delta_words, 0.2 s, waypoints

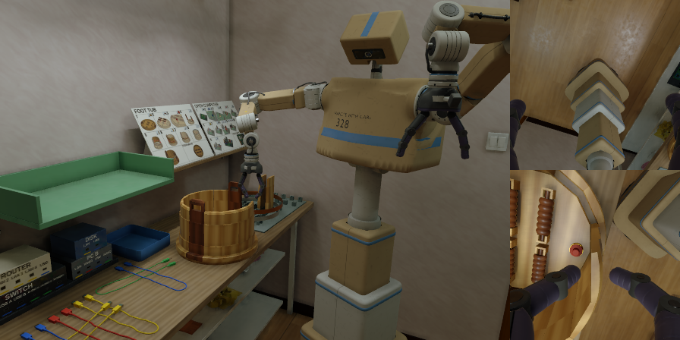R -3 473 1502, 3 100 0, 96 -3 -26, 26, tips 0 -22 146, 0 21 146. L 420 156 856, 0 100 0, -100 0 5, 126, tips 0 75 146, 0 -74 147. Base. Camera 716, 1 24 97, 100 -2 0

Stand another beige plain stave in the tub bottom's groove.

R right 12 up 5 away 55 cw 2 open 1t500500500i500501500 L right 0 tipaway 0 B500500500
